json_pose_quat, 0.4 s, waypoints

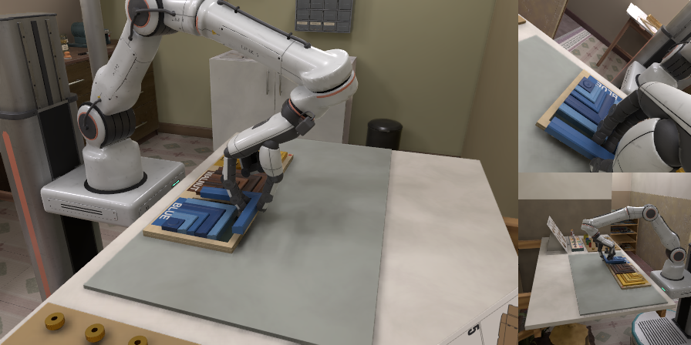R 528 -176 63, 0 0 -100, -100 0 0, 16, tips 20 48 176, 33 85 178, 9 85 178, -14 61 80, -31 59 73. Base. Camera 767 -878 472, -28 86 -42, 95 31 0
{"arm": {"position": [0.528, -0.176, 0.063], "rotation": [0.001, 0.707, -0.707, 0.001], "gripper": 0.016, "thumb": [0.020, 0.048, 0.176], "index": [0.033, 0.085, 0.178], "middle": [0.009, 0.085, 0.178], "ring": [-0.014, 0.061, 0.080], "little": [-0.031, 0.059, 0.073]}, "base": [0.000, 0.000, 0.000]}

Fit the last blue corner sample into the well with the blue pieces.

{"arm": {"position": [0.526, -0.176, 0.054], "rotation": [0.006, 0.704, -0.710, -0.001], "gripper": 0.001, "thumb": [0.021, 0.068, 0.169], "index": [0.032, 0.074, 0.174], "middle": [0.008, 0.076, 0.174], "ring": [-0.015, 0.060, 0.080], "little": [-0.030, 0.059, 0.073]}}
